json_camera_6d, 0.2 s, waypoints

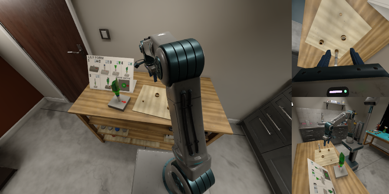R 51 -136 725, 19 58 79, -43 -67 60, 57. Camera 1520, 0 -66 -75
{"arm": {"position": [0.051, -0.136, 0.725], "rotation": [-0.880, 0.460, -0.122, -0.435, -0.672, 0.599], "gripper": 0.057}}

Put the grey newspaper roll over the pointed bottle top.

{"arm": {"position": [0.100, -0.133, 0.739], "rotation": [-0.799, 0.577, -0.169, -0.562, -0.616, 0.551], "gripper": 0.053}}
